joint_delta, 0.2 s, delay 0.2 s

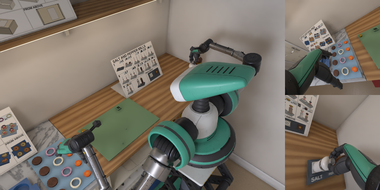R joints 40 109 -39 94 90 -51 26, 434 -614 185, -1 0 -100, 88 -47 -1, 16, tips 15 32 124, 24 62 125, 6 64 125, -10 41 57, -22 41 52. L joints -4 55 55 126 63 -108 16, 342 480 239, 0 0 -100, -96 -26 0, 96, tips 15 12 123, 21 -106 124, 4 -106 125, -13 -107 122, -28 -104 102. Torso joints 266. Base. Camera -231 654 1037, 52 -55 -65, -73 -69 0

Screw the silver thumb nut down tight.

R379388709516225206963485t501510497i499496499m500494498r499501499l500500500 L501500501500501499500500 B500500500
